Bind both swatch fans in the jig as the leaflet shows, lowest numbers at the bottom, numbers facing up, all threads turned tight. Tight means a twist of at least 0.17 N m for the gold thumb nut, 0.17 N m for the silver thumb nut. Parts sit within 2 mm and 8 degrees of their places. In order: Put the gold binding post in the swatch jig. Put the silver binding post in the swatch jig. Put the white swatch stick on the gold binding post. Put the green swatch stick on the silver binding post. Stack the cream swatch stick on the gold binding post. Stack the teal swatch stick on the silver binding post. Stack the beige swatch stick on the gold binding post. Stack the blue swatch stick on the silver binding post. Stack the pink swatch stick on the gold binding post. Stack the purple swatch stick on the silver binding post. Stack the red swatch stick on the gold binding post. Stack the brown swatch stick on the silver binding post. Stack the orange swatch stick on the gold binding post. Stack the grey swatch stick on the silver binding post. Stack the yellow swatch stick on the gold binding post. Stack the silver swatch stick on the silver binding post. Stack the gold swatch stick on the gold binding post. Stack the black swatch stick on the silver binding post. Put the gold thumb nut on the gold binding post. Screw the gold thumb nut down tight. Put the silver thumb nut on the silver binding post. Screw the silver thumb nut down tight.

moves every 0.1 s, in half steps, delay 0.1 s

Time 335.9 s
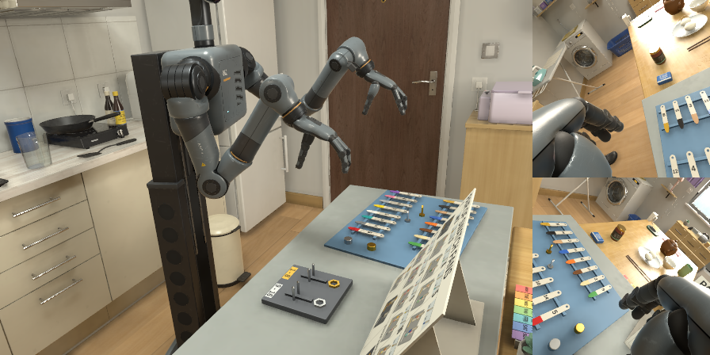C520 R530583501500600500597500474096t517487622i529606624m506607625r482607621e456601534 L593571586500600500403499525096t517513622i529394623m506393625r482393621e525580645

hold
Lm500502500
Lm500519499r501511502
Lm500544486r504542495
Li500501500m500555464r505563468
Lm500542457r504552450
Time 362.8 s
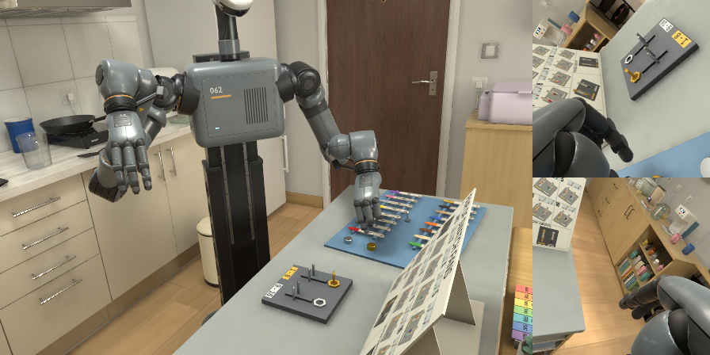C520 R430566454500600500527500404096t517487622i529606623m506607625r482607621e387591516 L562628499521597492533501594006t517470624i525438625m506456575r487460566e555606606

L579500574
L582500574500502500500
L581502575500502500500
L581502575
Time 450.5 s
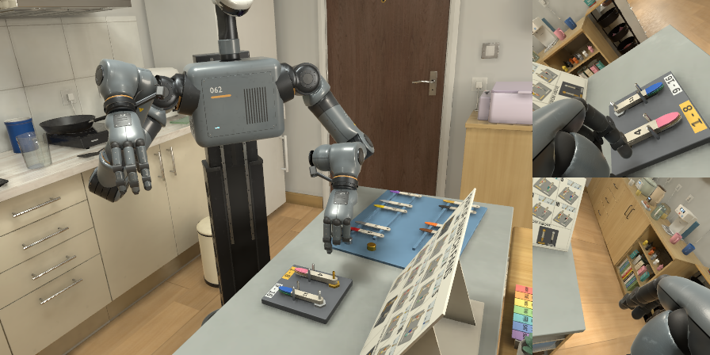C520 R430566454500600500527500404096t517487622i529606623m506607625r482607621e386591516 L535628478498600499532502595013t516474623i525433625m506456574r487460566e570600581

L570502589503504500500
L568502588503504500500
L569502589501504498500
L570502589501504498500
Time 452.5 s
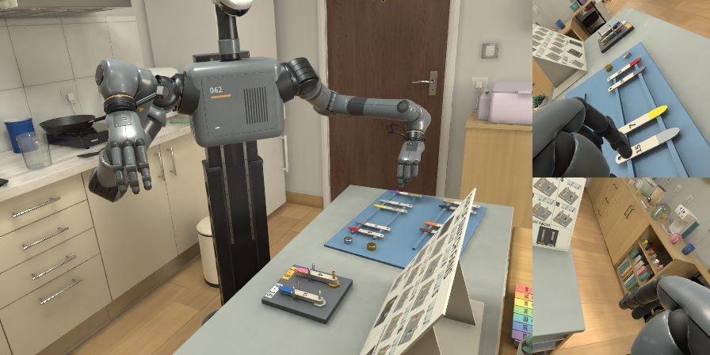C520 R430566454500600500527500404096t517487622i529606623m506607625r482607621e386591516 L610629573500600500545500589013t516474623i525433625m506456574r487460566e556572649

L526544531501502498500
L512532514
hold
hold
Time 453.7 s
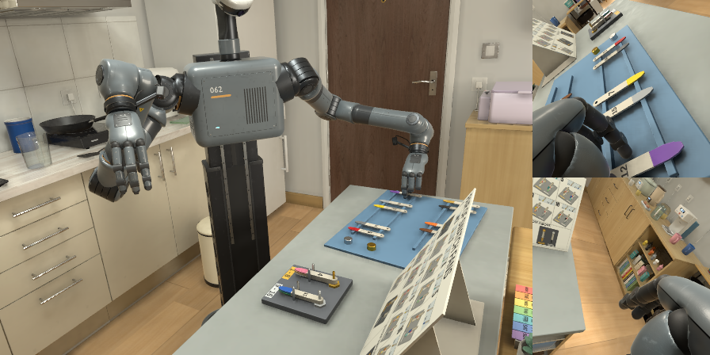C520 R430566454500600500527500404096t517487622i529606623m506607625r482607621e386591517 L615642579500600500546500589013t516474623i525433625m506456574r487460566e557576646

hold
Lt501497500i500503500
L500500500t500495500i499506500
L500500503
L500500503t500496500i499507499
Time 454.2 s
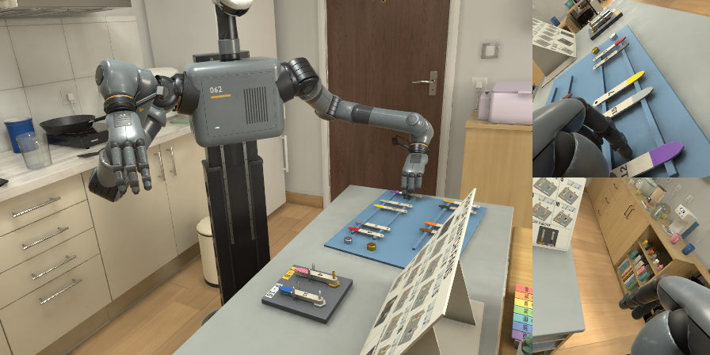C520 R429566454500600500527500404096t517487622i529606623m506607625r482607621e386591517 L614642579500600500546500589010t517472623i525434625m506456574r487460566e557576646

Lt500496500i499507499
hold
Lt501499499i500502499
L500496497t501497499i500503499m500500498r500500498
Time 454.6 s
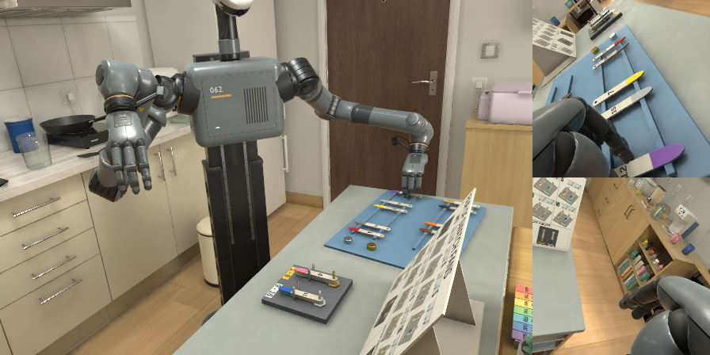C520 R430566454500600500527500404096t517487622i529606623m506607625r482607621e386591517 L615642579500600500546500589004t516469624i525441625m506456574r487460566e557576646

L493476489t501495499i500504499m500500497r500500497
L485452477
L467442455m500500497r500500497
L449446433499498502500
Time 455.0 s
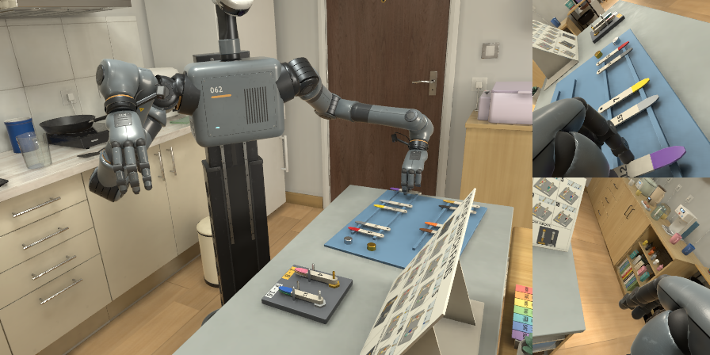C520 R430566454500600500527500404096t517487622i529606623m506607625r482607621e386591517 L614639577500600500546500589003t517469623i525441625m506456572r487460564e557575647

L440462418499496502500
L435478415500496503500
L435490412499496502500e514506488
L433496411499496502500
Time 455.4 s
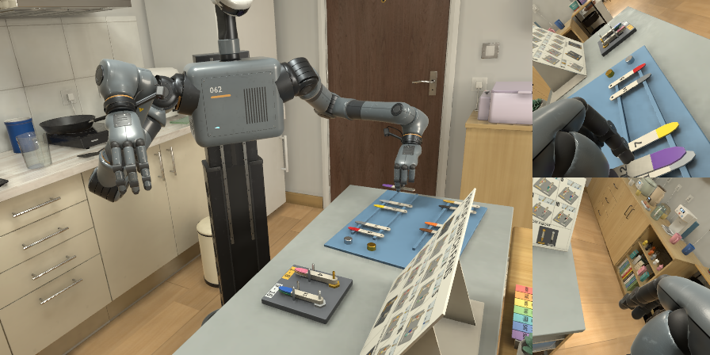C520 R429566454500600500527500404096t517487622i529606623m506607625r482607621e386591517 L603629563500600500545500589003t516468624i525441625m506456570r487460562e557575647

L435498412
L433498411499496502500
L433498411
L433498411497496500500
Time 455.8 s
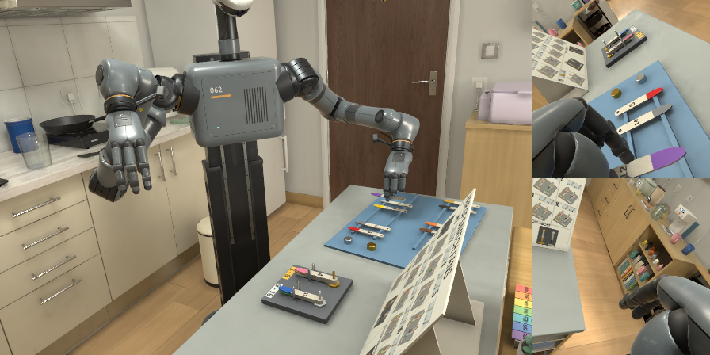C520 R430566454500600500527500404096t517487622i529606623m506607625r482607621e386591516 L586628541498600500542500591003t516468624i525441625m506456570r487460562e563577642

L433496411
L435496412499496502500
L433498411
L433500411499496502500
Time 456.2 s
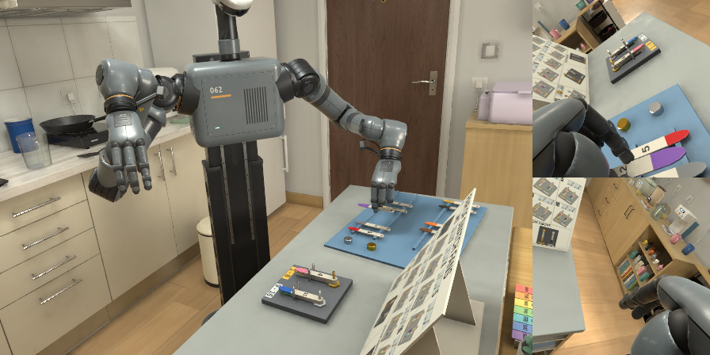C520 R430566454500600500527500404096t517487622i529606623m506607625r482607621e386591516 L574628524498600500540501592003t516468624i525441625m506456570r487460562e570583630

L435498412e512546418
L433498411497496500500e503546410
L433498411e497542408
L432498412500496500500
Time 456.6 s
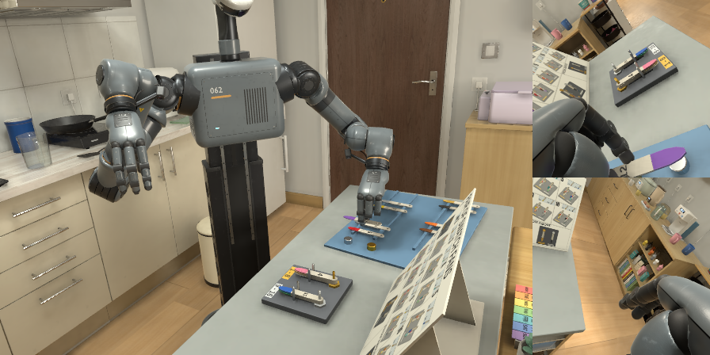C520 R430566454500600500527500404096t517487622i529606623m506607625r482607621e387591516 L558627502497600500537501593003t516468624i525441625m506456570r487460562e574592612

L434498413499496502500
L435498412
L435498412497498500500
L435498412500496500500
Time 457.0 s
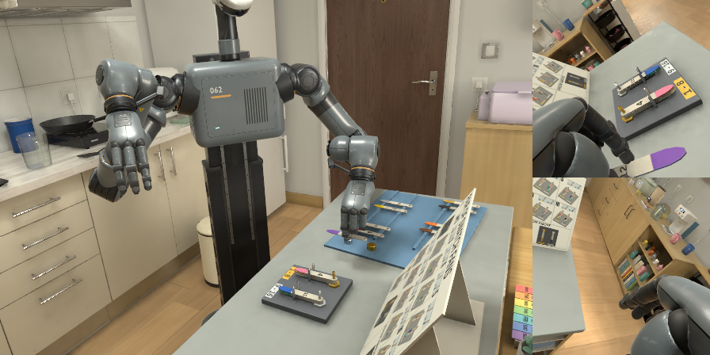C520 R430566454500600500527500404096t517487622i529606623m506607625r482607621e386591516 L543627483497600500535502594003t516468624i525441625m506456570r487460562e571599590

L433498411499496502500
L432498409499496502500
L434500413497496500500
L435500415497496500500
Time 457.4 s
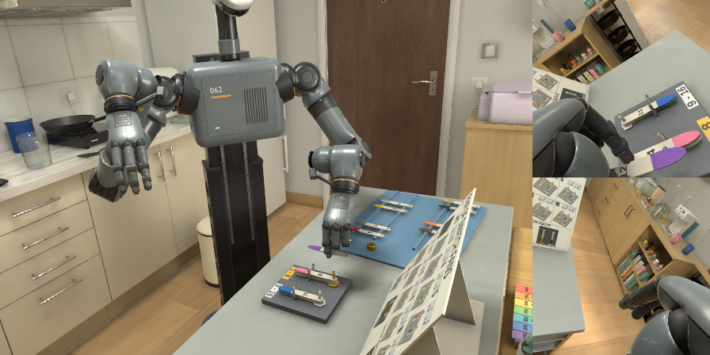C520 R430566454500600500527500404096t517487622i529606623m506607625r482607621e386591516 L529627464496600500532501595003t516468624i525441625m506456570r487460562e565601569

L440506424
L446514439499498502500
L460524463
L474528482
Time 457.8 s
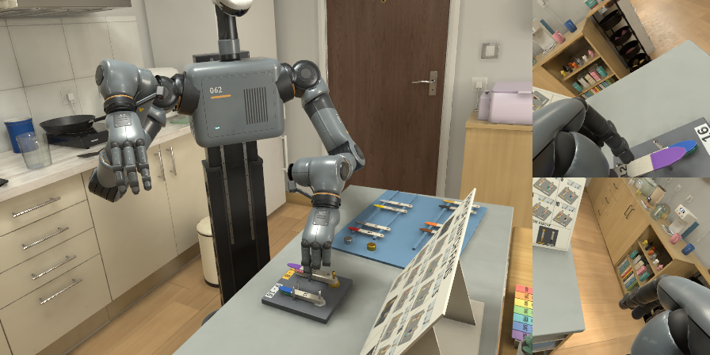C520 R429566454500600500527500404096t517487622i529606623m506607625r482607621e386591516 L516628447496600499530502595003t516468624i525441625m506456570r487460562e555599552

L488522496
hold
hold
hold
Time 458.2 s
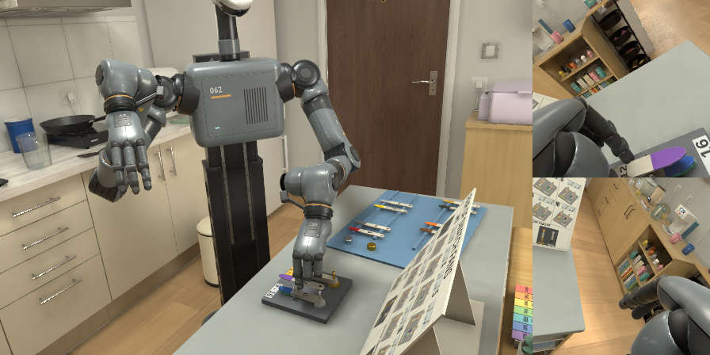C520 R430566454500600500527500404096t517487622i529606623m506607625r482607621e386591516 L512632445496600499530502595003t516468624i525441625m506456570r487460562e552599551

L498504499500498500500
L495508496501498498500
L494510498
L496508499
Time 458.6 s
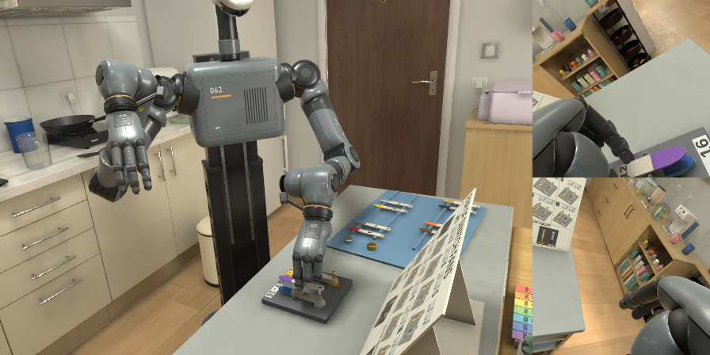C520 R430566454500600500527500404096t517487622i529606623m506607625r482607621e386591516 L512633445496600499529502596003t516468624i525441625m506456570r487460562e552600550

L500508500
L502508501
hold
L500502500
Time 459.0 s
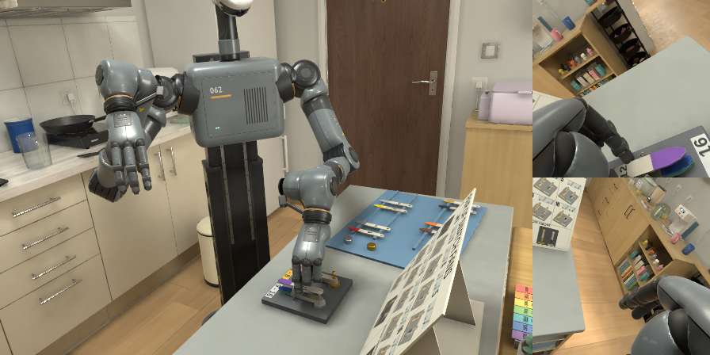C520 R430566454500600500527500404096t517487622i529606623m506607625r482607621e386591516 L511634444497600499529502596003t516468624i525441625m506456570r487460562e551600550

hold
hold
L500508500
L500516500
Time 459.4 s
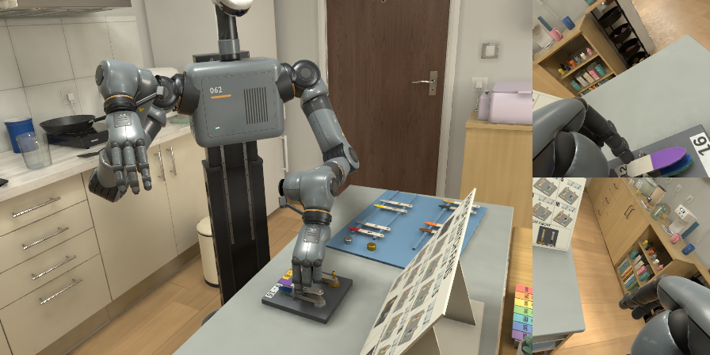C520 R430566454500600500527500404096t517487622i529606623m506607625r482607621e386591516 L511635444497600499529502596003t516468624i525441625m506456570r487460562e551600551

L500518500
L500514500
hold
hold
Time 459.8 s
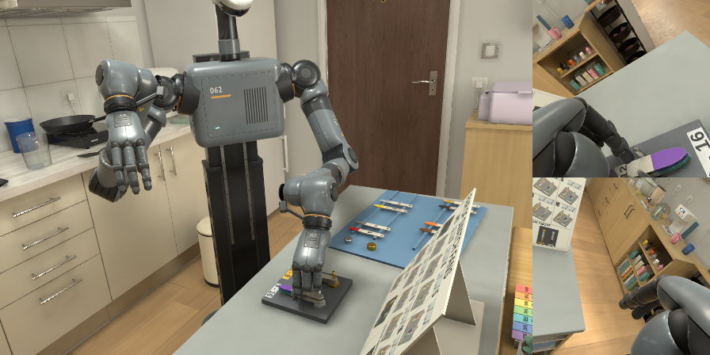C520 R430566454500600500527500404096t517487622i529606623m506607625r482607621e386591516 L511638444496600499529502596003t516468624i525441625m506456570r487460562e551600551

L500500500
hold
Lt501497500m500500499r500499500
Lt500499500i500501500r500499500
Lt500501500i500499500m500500501r500501500
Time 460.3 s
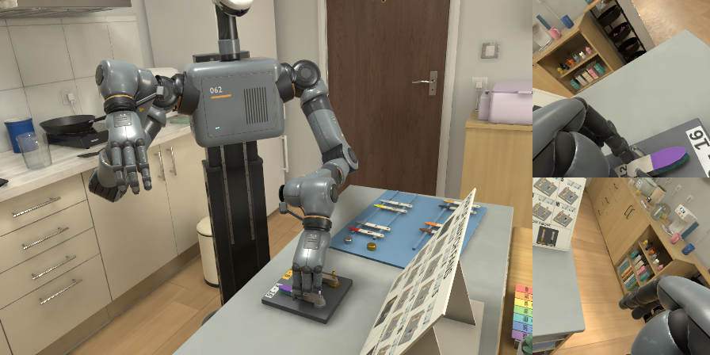C520 R430566454500600500527500404096t517487622i529606623m506607625r482607621e386591516 L511639444497600499529502596003t516468624i525441625m506456570r487460562e551600551

Li500498500m500500501r500501500
Lt500502500i500498500
Lt500503500i500497500
Lt500506500i500494500r500500501
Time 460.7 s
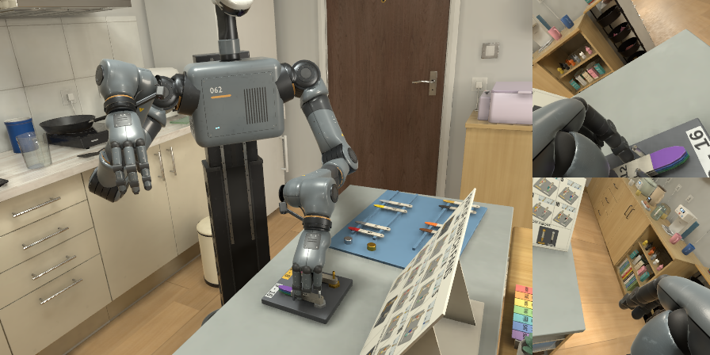C520 R430566454500600500527500404096t517487622i529606623m506607625r482607621e386591516 L511639444497600499529502596005t516470624i525439625m506456570r487460562e551600551

Lt501504500i501494500m500500502r500500503
Lm500500504r500500504
hold
hold
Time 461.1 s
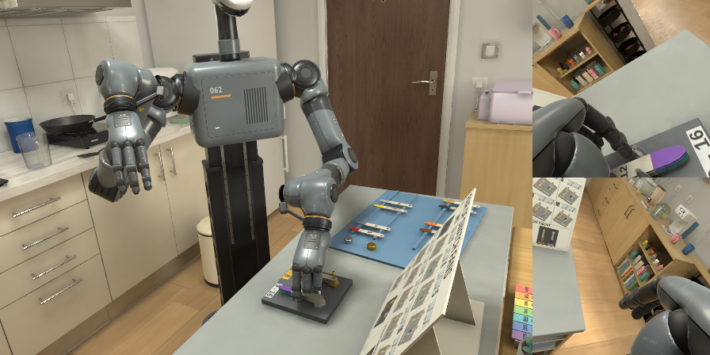C520 R430566454500600500527500404096t517487622i529606623m506607625r482607621e386591516 L511639444497600499529502596013t517475624i525433625m506456572r487460564e551600551

Lm500500501r500500501
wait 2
L502494501
L505464507
L513438518
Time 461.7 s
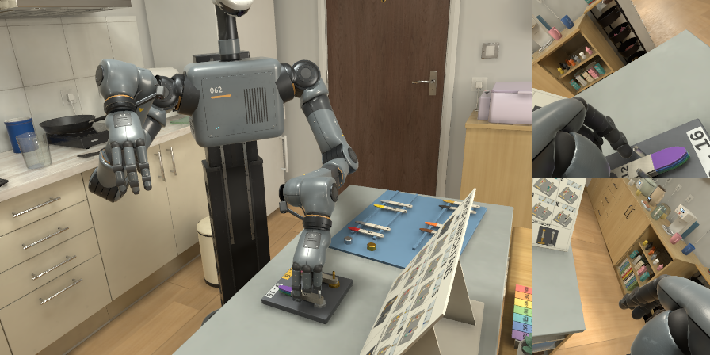C520 R430566454500600500527500404096t517487622i529606623m506607625r482607621e386591516 L511638445497600499529502596014t517475624i525432625m506456574r487460566e551600551

L534446548500504500500
L555476575501506498500
L568494591501506498500
L570500592501506498500
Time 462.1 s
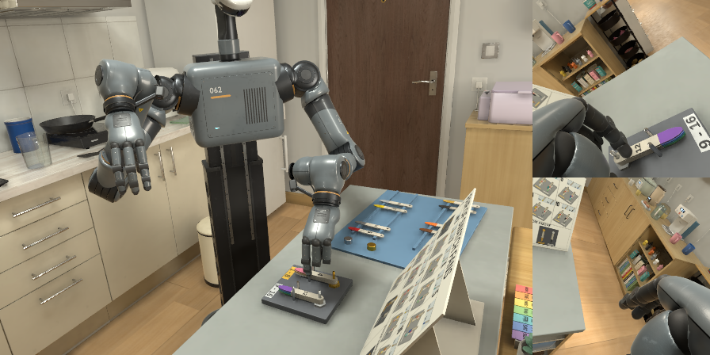C520 R429566454500600500527500404096t517487622i529606623m506607625r482607621e386591516 L520628456497600499532502595014t517475624i525432625m506456574r487460566e558601558

L567502592501506498500
L565502591503508500500
L567502592503508500500
L568502591501508498500
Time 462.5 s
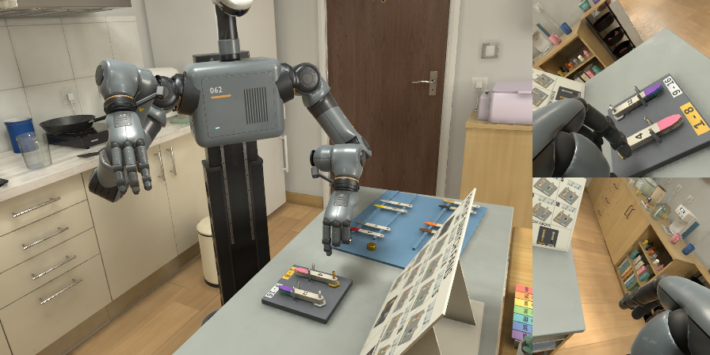C520 R430566454500600500527500404096t517487622i529606623m506607625r482607621e387591516 L534628475498600499537502593014t517475624i525432625m506456574r487460566e568601579

L568502591501506498500e526476598
L567502592503506500500e520470600
L567502592503506500500e516460598
L568502591501508498500e512454597
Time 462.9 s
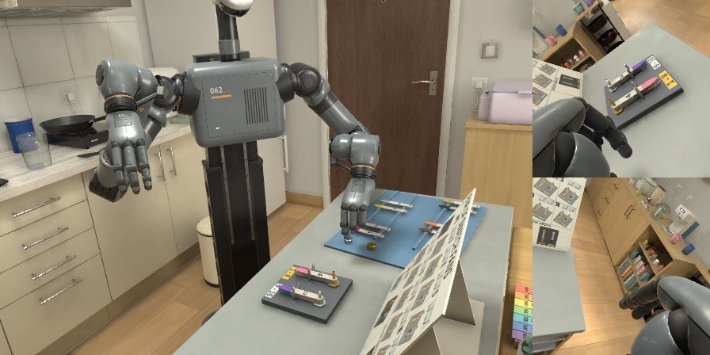C520 R430566454500600500527500404096t517487622i529606623m506607625r482607621e387591516 L549628495499600499541501591014t517475624i525432625m506456574r487460566e574596600

L565510585501508498500
L561518580501506498500
L543534558
L524544534503502500500
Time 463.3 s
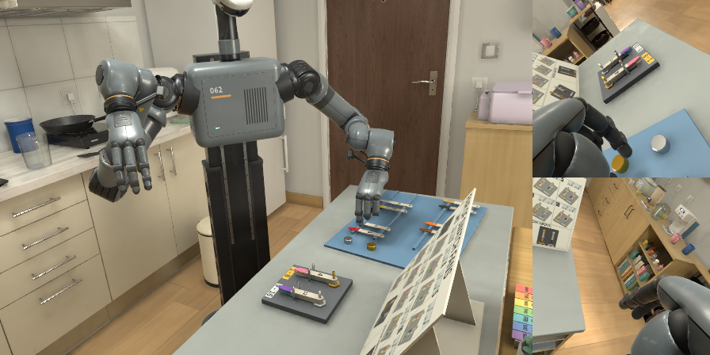C520 R430566454500600500527500404096t517487622i529606623m506607625r482607621e387591516 L561630511499600499545501589014t517475624i525432625m506456574r487460566e575586621

L512532514
hold
hold
hold
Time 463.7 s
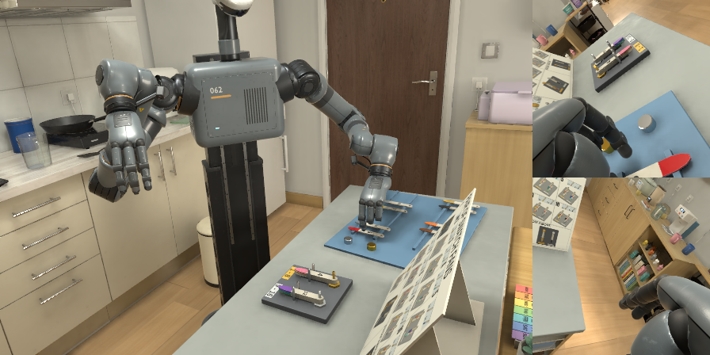C520 R430566454500600500527500404096t517487622i529606623m506607625r482607621e387591516 L564636516499600500546500589014t517475624i525432625m506456574r487460566e573585624

L502514501500502500500
L504530501
L504532501
L502524501
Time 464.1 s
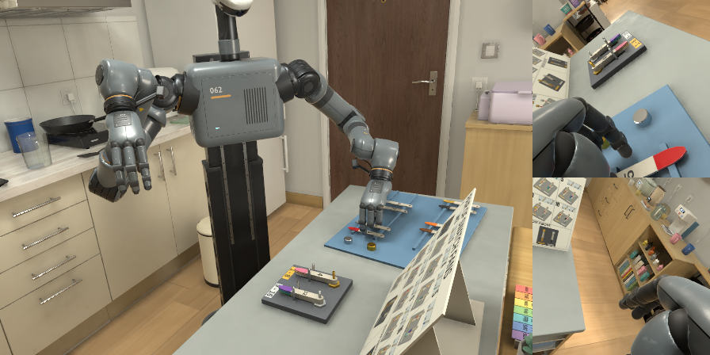C520 R429566454500600500527500404096t517487622i529606623m506607625r482607621e386591516 L565639516500600500547500588014t517475624i525432625m506456574r487460566e573585624

L502514501
hold
hold
Li500501500
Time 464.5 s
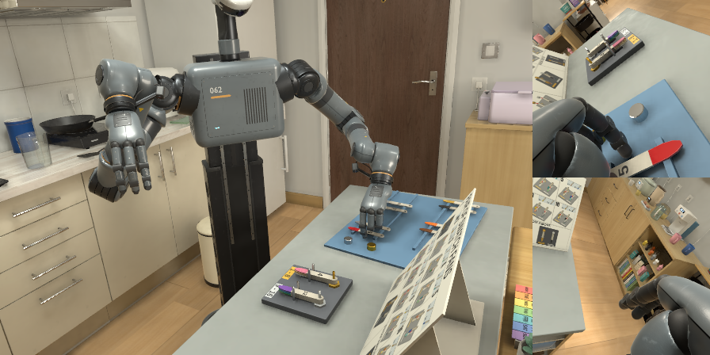C520 R429566454500600500527500404096t517487622i529606623m506607625r482607621e386591516 L565642516499600500547500588014t517475624i525432625m506456574r487460566e572586624

Lt500497500i500505500
Lt500494500i500507500
L500500500i499508500
Lt500495500i499509499
Lt500495500i499509499
Lt500495500i499508499
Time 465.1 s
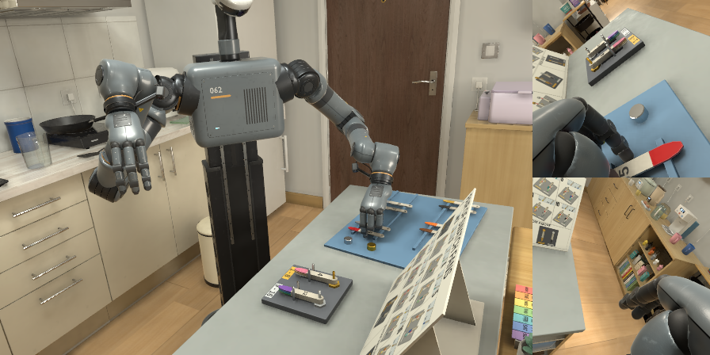C520 R429566454500600500527500404096t517487622i529606623m506607625r482607621e386591516 L565642516499600500547500588005t517469624i525439626m506456574r487460566e572586624

Lt500496499i499506498
Lm500500497r500499498
L500496500t501496498r500500497
L495476493m500500497
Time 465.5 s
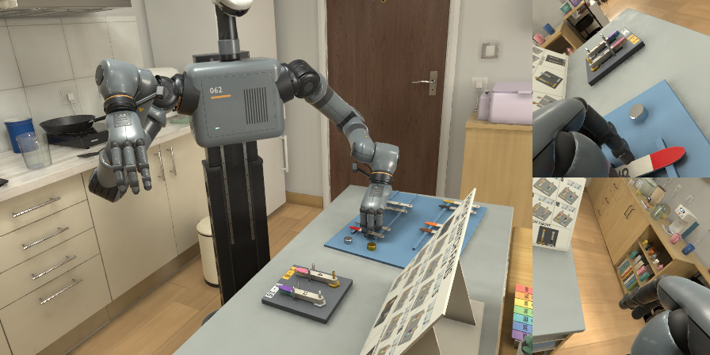C520 R429566454500600500527500404096t517487622i529606623m506607625r482607621e386591516 L565642516499600500547500588003t516469624i525441626m506456574r487460566e572586624

L485454480500498500500m500500497r500500497
L468444457500496500500
L453446434500494500500
L445460422499492502500e503538423
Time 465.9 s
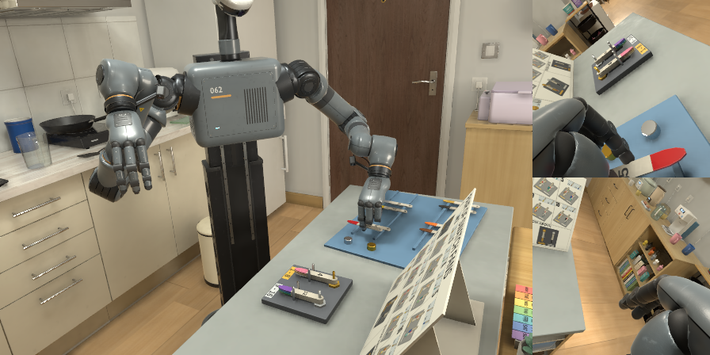C520 R430566454500600500527500404096t517487622i529606623m506607625r482607621e387591516 L563636513500600500546500589003t516469624i525441625m506456570r487460563e574587620

L440474416497490503500
L436484413499490502500
L437490416499492502500
L435494415499492502500
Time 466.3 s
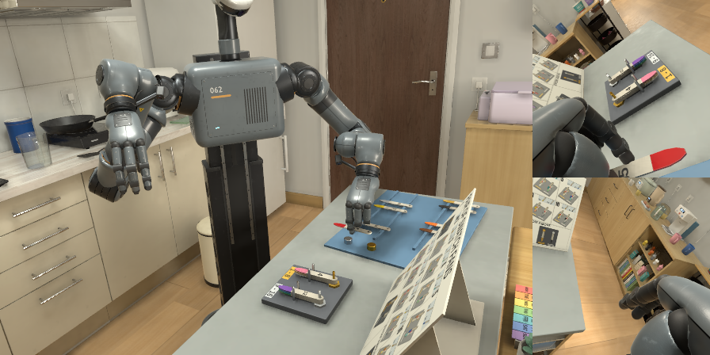C520 R430566454500600500527500404096t517487622i529606623m506607625r482607621e386591516 L551628496498600500540501592003t516469623i525441625m506456569r487460562e574595602

L438496414499492502500
L438496414497492503500
L437498416497492503500
L442504428499492502500
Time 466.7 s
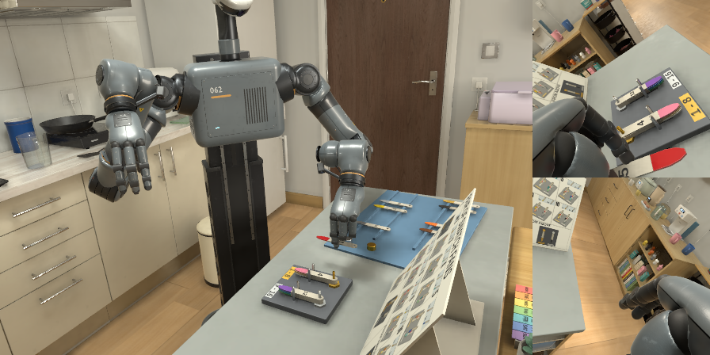C520 R430566454500600500527500404096t517487622i529606623m506607625r482607621e386591516 L535627475497600499534502594003t516469623i525441625m506456569r487460562e569600581

L451512443499494502500
L464522466
L474526484
L487520497
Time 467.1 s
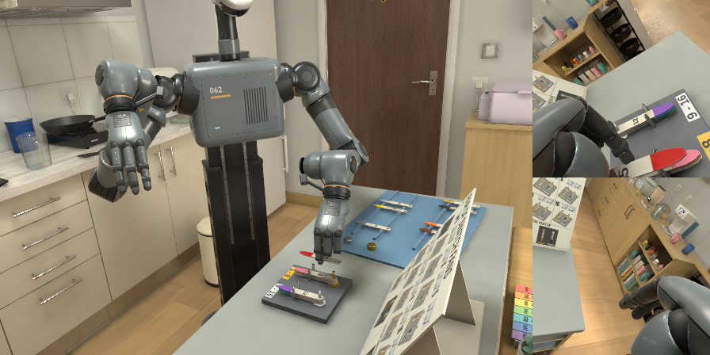C520 R429566454500600500527500404096t517487622i529606623m506607625r482607621e386591516 L524629462496600499530502595003t516469623i525441625m506456569r487460562e562602568

hold
hold
hold
L497504497500498500500
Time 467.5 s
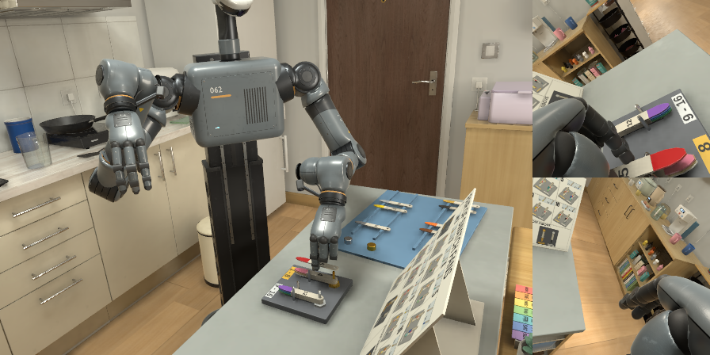C520 R430566454500600500527500404096t517487622i529606623m506607625r482607621e386591516 L523632462496600499530502595003t516469623i525441625m506456569r487460562e561603568

L493508497t503496499r500499499
L491510498
L496508499
L500508500
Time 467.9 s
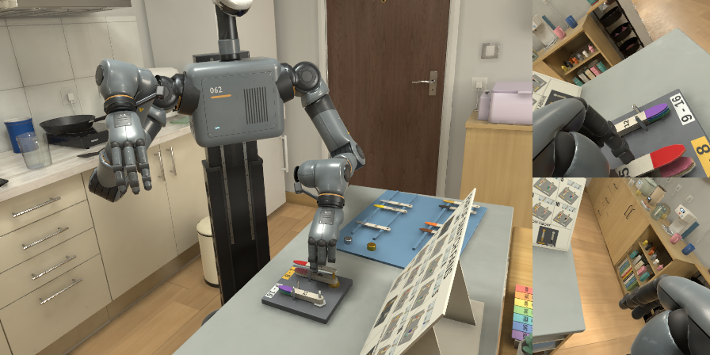C520 R430566454500600500527500404096t517487622i529606623m506607625r482607621e386591516 L521634461496600499529502596004t518469624i525441625m506456569r487459561e560603567

L503506500
L502506501
hold
L500500500t500495499
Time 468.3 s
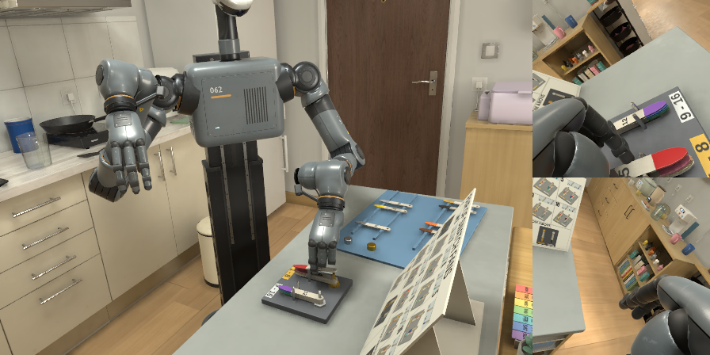C520 R430566454500600500527500404096t517487622i529606623m506607625r482607621e386591516 L522635461496600499529502596004t518469624i525442625m506456569r487459561e560603568

hold
hold
hold
L500500497
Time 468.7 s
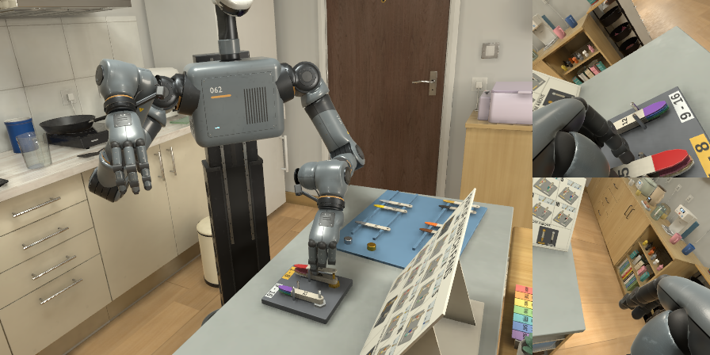C520 R430566454500600500527500404096t517487622i529606623m506607625r482607621e386591516 L522635461496600499529502596004t517469624i525442625m506456569r487459561e560603568

L501502493
L501504496
L500502500
hold
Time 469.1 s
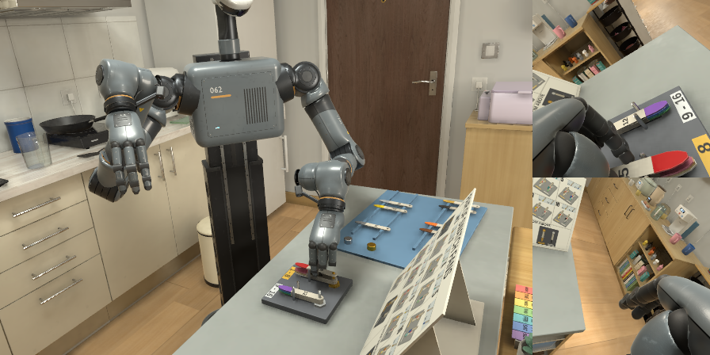C520 R430566454500600500527500404096t517487622i529606623m506607625r482607621e386591516 L522635460496600499529502596004t516469624i524442625m506456569r487459561e560603567

hold
hold
L499510502503496503500
L499520504506494505500
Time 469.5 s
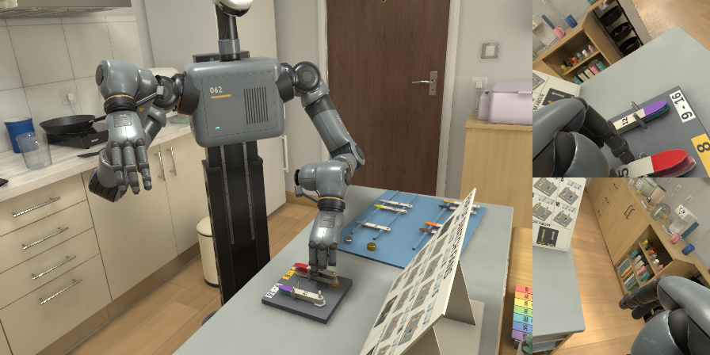C520 R430566454500600500527500404096t517487622i529606623m506607625r482607621e386591516 L522635461496600499529502596004t516469624i524442625m506456569r487459561e560603567

L500516503
hold
hold
hold
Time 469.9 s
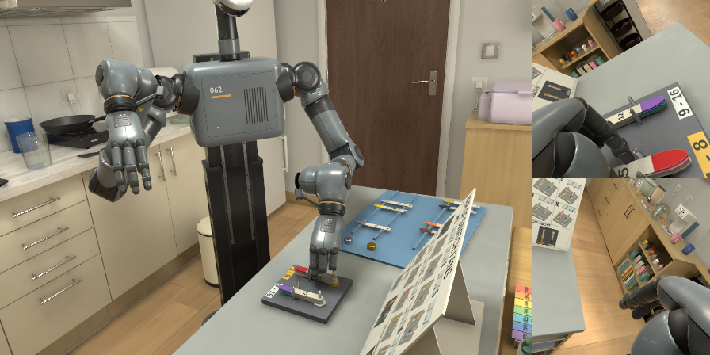C520 R430566454500600500527500404096t517487622i529606623m506607625r482607621e386591516 L521638461494600501526500596003t517469624i524442625m506456569r487459561e559604568

Lt501498500i500502500
Lt500501500i500501500
Li500499500
Lt500502500i500498500
Lt500502500i500497500
